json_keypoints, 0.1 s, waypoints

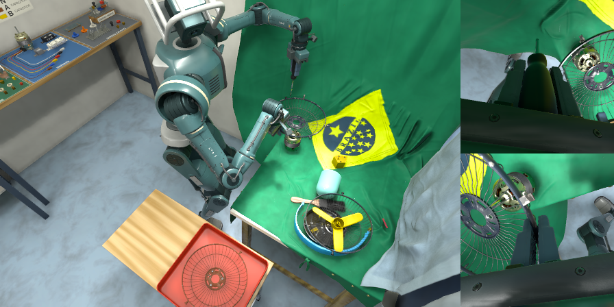R 401 -46 926, 23 30 -93, -58 -72 -38, 5. L 449 233 1047, 0 -1 -100, 45 -89 1, 29. Base. Camera 328 -888 1820, -11 61 -78, 99 14 -4
{"right": {"points": [373.5, -83.0, 1036.7, 407.9, -37.2, 930.5, 393.2, -55.6, 920.8]}, "left": {"points": [448.5, 234.3, 1167.1, 459.8, 211.0, 1047.3, 437.5, 255.1, 1046.9]}, "base": [0.0, 0.0, 0.000]}

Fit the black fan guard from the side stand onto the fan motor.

{"right": {"points": [371.5, -85.3, 990.4, 406.3, -39.2, 884.7, 394.7, -53.7, 876.5]}, "left": {"points": [449.4, 234.5, 1167.2, 453.0, 224.4, 1047.3, 443.9, 242.2, 1047.2]}, "base": [0.3, -0.2, 0.000]}
